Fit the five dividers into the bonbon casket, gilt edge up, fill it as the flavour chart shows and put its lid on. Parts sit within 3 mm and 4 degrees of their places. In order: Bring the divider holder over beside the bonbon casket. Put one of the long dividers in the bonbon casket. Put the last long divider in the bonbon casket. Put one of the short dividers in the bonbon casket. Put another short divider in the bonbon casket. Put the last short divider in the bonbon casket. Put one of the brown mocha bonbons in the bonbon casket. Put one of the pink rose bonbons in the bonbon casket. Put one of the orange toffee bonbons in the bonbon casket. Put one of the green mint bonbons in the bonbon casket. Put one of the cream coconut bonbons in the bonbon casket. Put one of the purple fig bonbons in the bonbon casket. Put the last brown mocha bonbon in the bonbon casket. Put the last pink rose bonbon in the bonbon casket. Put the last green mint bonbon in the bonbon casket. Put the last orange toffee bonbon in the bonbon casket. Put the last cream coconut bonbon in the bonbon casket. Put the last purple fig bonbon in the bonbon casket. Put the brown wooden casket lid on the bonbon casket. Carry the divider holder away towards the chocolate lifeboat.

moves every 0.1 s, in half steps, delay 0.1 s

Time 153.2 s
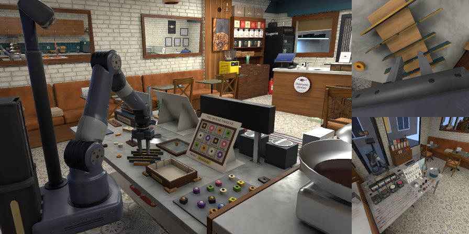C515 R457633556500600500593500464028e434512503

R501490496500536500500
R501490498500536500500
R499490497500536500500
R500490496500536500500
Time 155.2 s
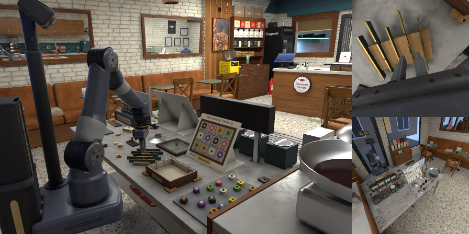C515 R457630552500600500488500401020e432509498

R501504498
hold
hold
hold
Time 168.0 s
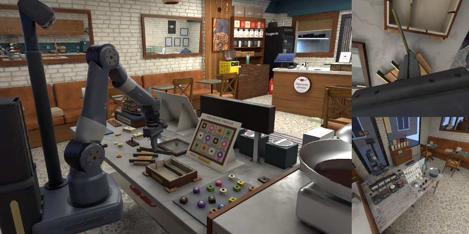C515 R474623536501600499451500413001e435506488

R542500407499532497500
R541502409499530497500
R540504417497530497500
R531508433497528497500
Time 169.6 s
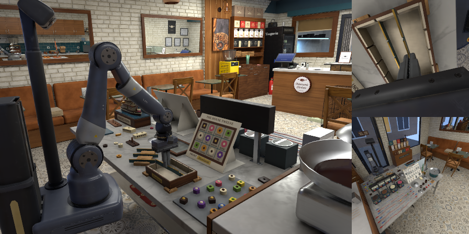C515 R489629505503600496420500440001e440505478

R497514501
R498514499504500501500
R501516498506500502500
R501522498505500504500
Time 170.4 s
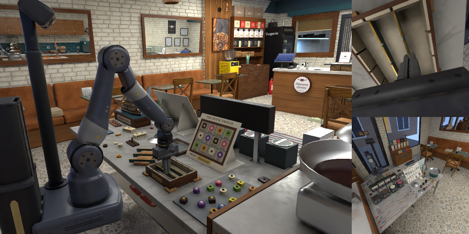C515 R489637505500600500420500440001e447508481

R500506500
hold
hold
R500502500500500500518
hold
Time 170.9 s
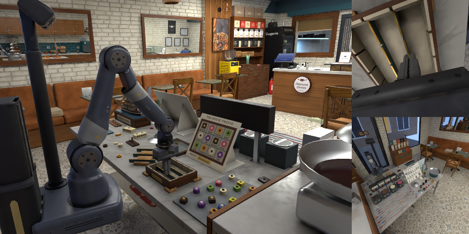C515 R489638505500600500420500440001e448508482

hold
R499500497
hold
hold
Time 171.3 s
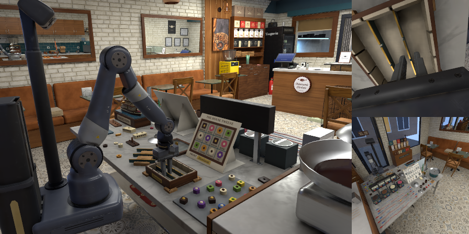C515 R489638505500600500420500440019e448509482

R500492500
R500480500
R498466499
R498458499500498500500
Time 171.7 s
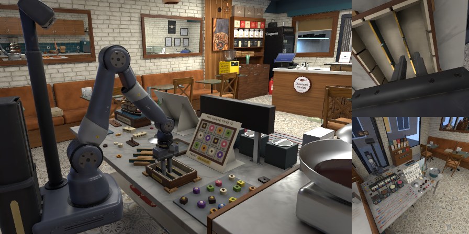C515 R489637506500600500420500440019e447508481

R489460511500494500500
R473466530500486500500
R458476546500476500500
R451486551500468500500
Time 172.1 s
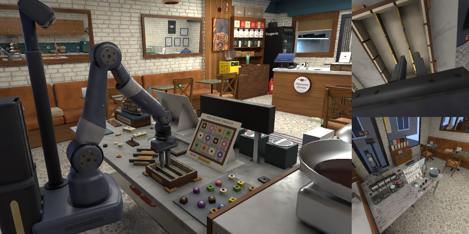C515 R486628509500600500423500436019e439505478

R450494555500464500500
R449498557502462501500
R449498557501462503500
R448498559499462502500
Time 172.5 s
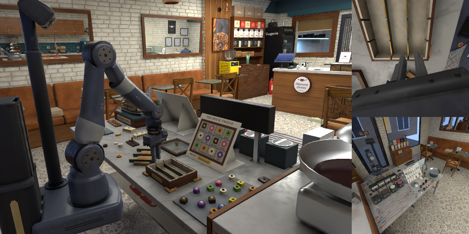C515 R475626521501600500443500418019e434504481

R448502559500462500500
R449502557502462501500
R452504554502466501500
R456506551502468501500
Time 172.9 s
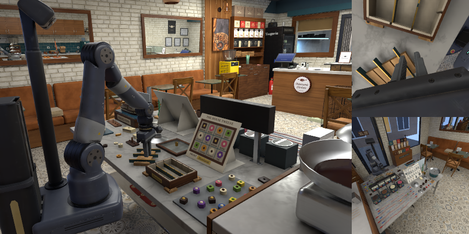C515 R464627534500600499468500405019e431505486

R465510540502476501500
R479514524502486501500
R490514509
R497508501
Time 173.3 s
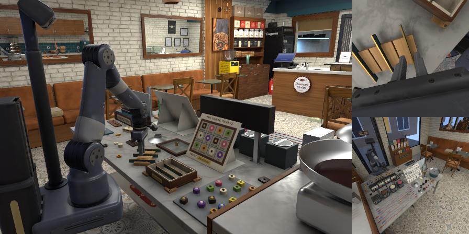C515 R456629543500600500486500401019e431507492

R501502498
hold
hold
R501508498
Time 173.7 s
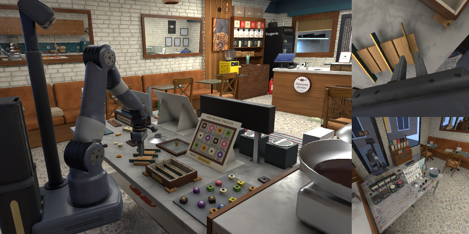C515 R456630543500600500486500401019e431507493

R501516498
R501526498
R499532497
R501530498
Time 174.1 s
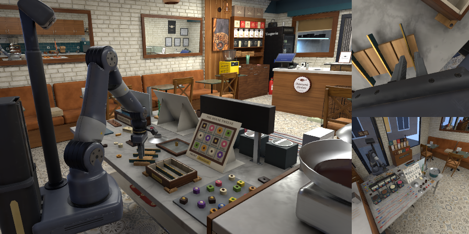C515 R456635543500600500486500401019e432508495

R501520498
R501508498
hold
hold
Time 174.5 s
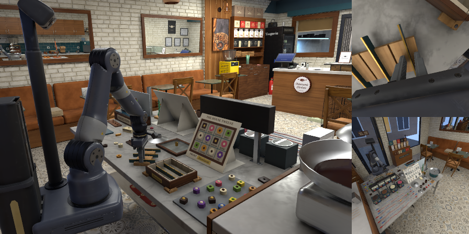C515 R456638543500600500486500401019e434510499

R501498498500500500495
hold
R500500500500500500495
R498500499500500500495
hold
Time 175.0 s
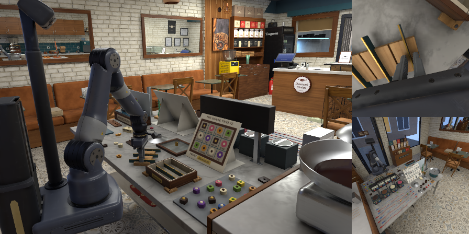C515 R456638543500600500486500401014e434510499

R501498498500500500495
R501498498500500500497
hold
R501500498500500500497
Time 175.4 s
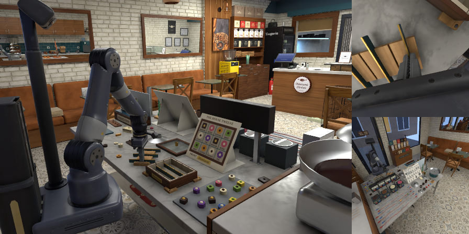C515 R456638543500600500486500401003e434510499

hold
hold
hold
R501486498
R501472498500500500504
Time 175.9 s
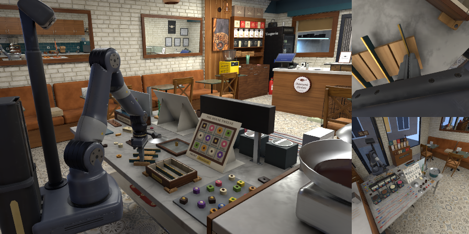C515 R456638543500600500486500401001e434510499

R502458494500498500500
R506448491500494500500
R518450481500486500500
R534462470501478498500
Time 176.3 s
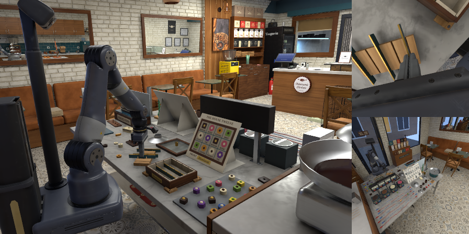C515 R457630542500600500488500401001e431507492

R543474463501470498500
R546484460501466498500
R549492459501466496500
R550494457500464496500
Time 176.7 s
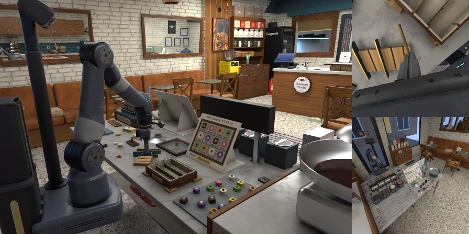C515 R465624535501600501509501400001e431505485

R550498457500464496500
R550500457501464498500
R549502459501464498500
R549504459500464496500
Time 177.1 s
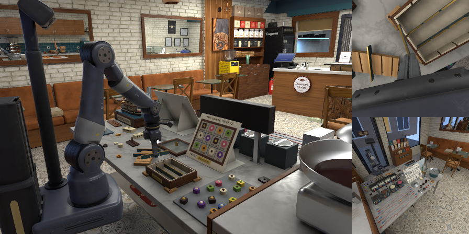C515 R476623526502600502535501406001e433504481

R545506462500466496500
R536510469499472497500
R523514481501482498500
R507516492501492498500
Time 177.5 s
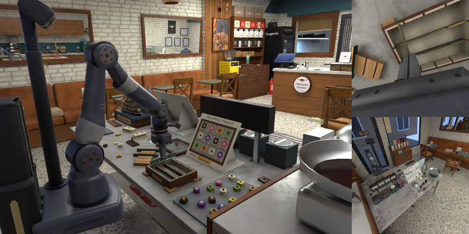C515 R485625519504600503557500418001e437505480

R501512498
R500506500
hold
hold
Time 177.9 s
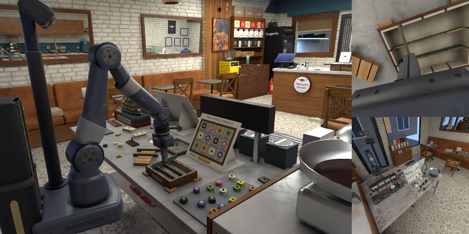C515 R487628518504600503560500420001e439506481

R499500497
hold
hold
R500504500
R498508499
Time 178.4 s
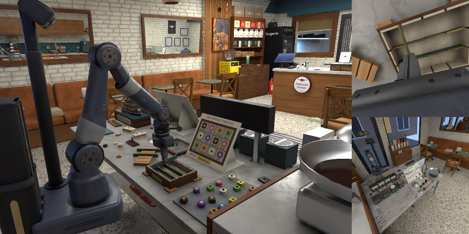C515 R487628518504600503560500420001e439506481

R497512497
R497512497
R499512497499500502500
R499512497496500505500
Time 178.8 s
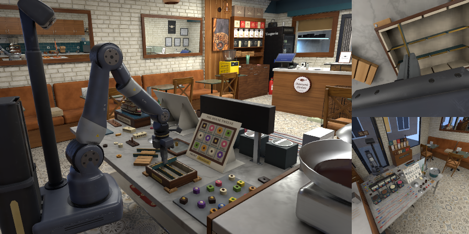C515 R486630518504600503560500420001e440506482

R501516498495500507500
R500522500495500507500
R500526500
R500526500
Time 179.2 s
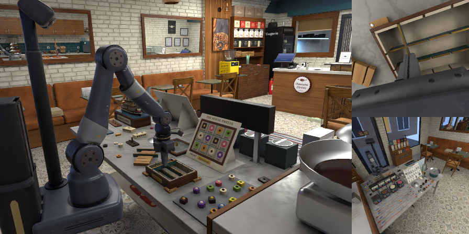C515 R486634517500600500560500420001e444508485

R501518498
R501510498
hold
R500504500
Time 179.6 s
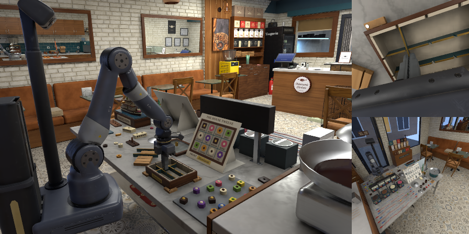C515 R486638518500600500560500420001e447510487

hold
hold
R500504500500500500519
hold
hold
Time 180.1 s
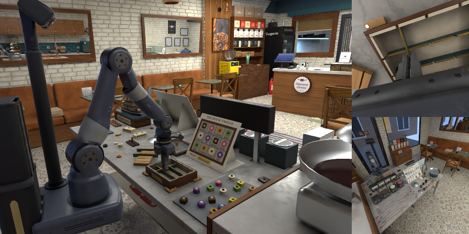C515 R486638518500600500560500420010e447510488

R499498497
hold
hold
R500492500
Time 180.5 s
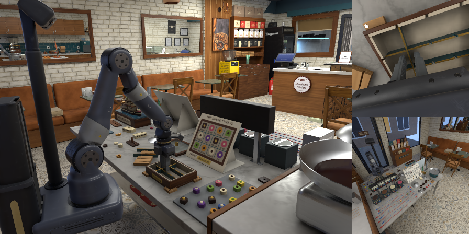C515 R486639518500600500560500420020e448510488

R500480500
R498468499
R498458499
R491458511500506500500
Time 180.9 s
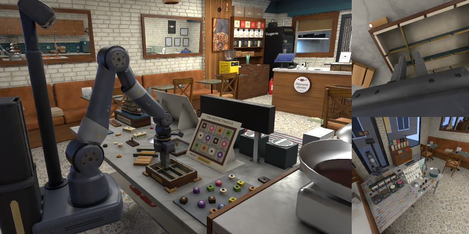C515 R486634518500600500560500420020e445509486

R476466531500514500500
R465476550500522500500
R460486562500530500500
R457494564501536503500
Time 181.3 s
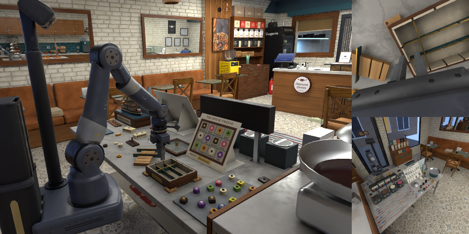C515 R481627526500600500549499413020e439506485

R454496566502538501500
R456498566500538500500
R454500566500538500500
R456500566502538501500
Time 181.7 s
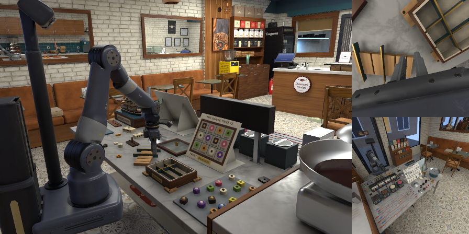C515 R471626541500600499523499403020e436507491

R456500566502536501500
R457504563502534501500
R462506558502532501500
R470510542502526501500
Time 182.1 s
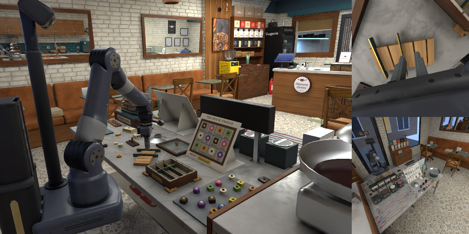C515 R462627555500600500496500400020e434510498

R484514524502514501500
R492514510
hold
R501502498500500500500
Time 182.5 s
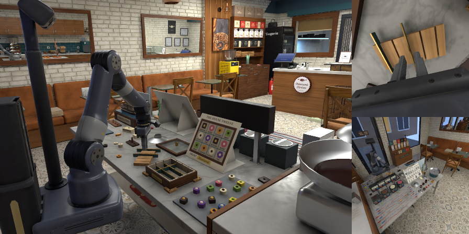C515 R458630560500600500487500401020e434512503

hold
R501500498
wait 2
R501506498
R501516498
